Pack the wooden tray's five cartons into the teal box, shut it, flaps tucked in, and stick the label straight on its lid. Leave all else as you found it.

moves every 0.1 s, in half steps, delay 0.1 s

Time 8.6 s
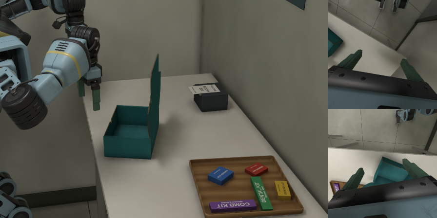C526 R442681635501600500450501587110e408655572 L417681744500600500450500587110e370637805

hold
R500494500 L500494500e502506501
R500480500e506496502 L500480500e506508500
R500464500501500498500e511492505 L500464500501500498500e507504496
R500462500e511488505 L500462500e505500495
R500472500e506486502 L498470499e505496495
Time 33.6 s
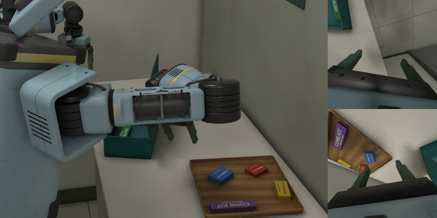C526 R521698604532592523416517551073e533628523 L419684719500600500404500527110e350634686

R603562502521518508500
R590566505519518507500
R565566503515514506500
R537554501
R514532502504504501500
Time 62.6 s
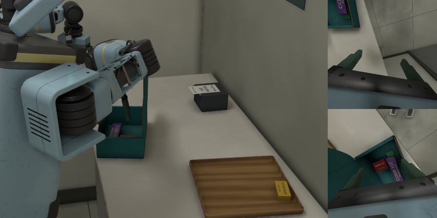C526 R459706652523596485407526525103e486627596 L419684719500600500404500527110e350634686

R547462392507526498500e592448435
R564474399511524505500e605460414
R575480406515522512500e608472396
R582482416518522517500e607480375
R587488422518522519500e598494363
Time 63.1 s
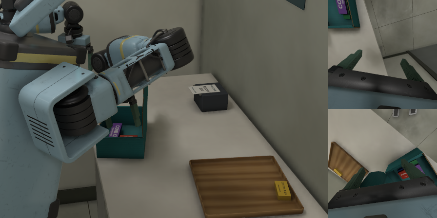C526 R472695621523596485417527548103e510615577 L419684719500600500404500527110e350634686

R593490429518522519500e582502354
R595492436518522517500
R602492444516522517500
R606498450513520514500
R612498459512520509500e516518386
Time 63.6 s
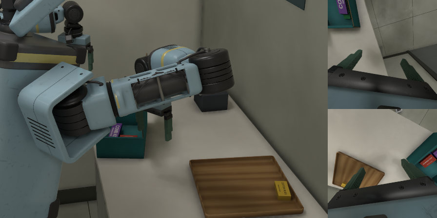C526 R498692603504600500426503567103e531616537 L419684719500600500404500528110e350634686

R614500466509522506500e506512408
R618504475504524501500
R622510483501524496500
R625514490500524492500
R626518494499526489500
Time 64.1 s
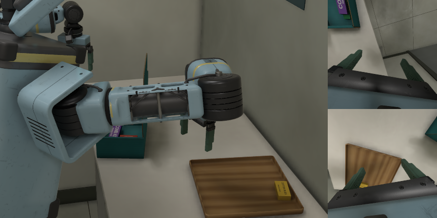C526 R530693594501600506442495581103e533621515 L419684719500600500404500527110e350634686

R624524493497530487500e502506517
R622528493497532487500e502508523
R620532492499534489500e502514532
R619540488500536494500e502522538
R615544487502538494500e501526544
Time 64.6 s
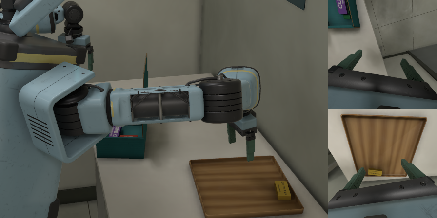C526 R563700591511599503467501594103e533624519 L419684719500600500404500528110e350634686

R610552484501538496500
R594550488501534496500
R575554489501528496500
R553550493501520496500
R532544496501512498500
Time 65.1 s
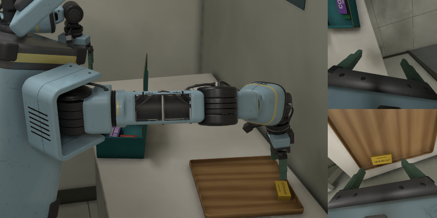C526 R588711588513599500496501600103e533635533 L419684719500600500404500527110e350634686

R514530502502506499500
hold
R499502502
hold
R500502500500500500497
